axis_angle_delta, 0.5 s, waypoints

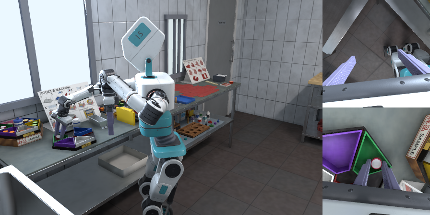R 650 -84 901, 28 -20 -94, 76 -55 34, 33. L 300 320 1106, 0 0 -100, 0 -100 0, 128. Base. Camera 250 1572 1626, -15 -93 -32, -99 16 0

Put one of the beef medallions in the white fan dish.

right position: 0.0 0.0 -0.1; rotation: 0.07 0.29 -0.95 0.1; gripper: 4.8
base: 0.0 0.0 0.0
